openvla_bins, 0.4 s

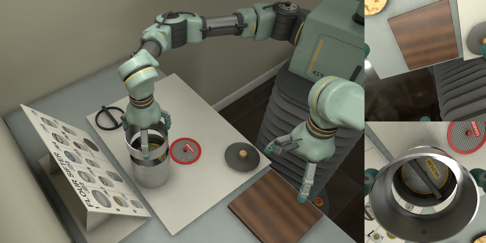R -101 43 897, 0 64 77, 89 35 -29, 118, tips 0 -69 148, 59 32 147, -57 31 147. L 285 110 761, 0 64 77, -79 -48 39, 142, tips 0 82 147, 71 -41 147, -71 -41 147. Base. Camera 1795, 1 -64 -77

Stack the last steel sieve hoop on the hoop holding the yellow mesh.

129 141 142 128 128 128 185 128 128 128 128 128 128 128 128 128 128 128 128 128 128 128 255 128 128 128 128 128 128 128 128 128 128 128 128
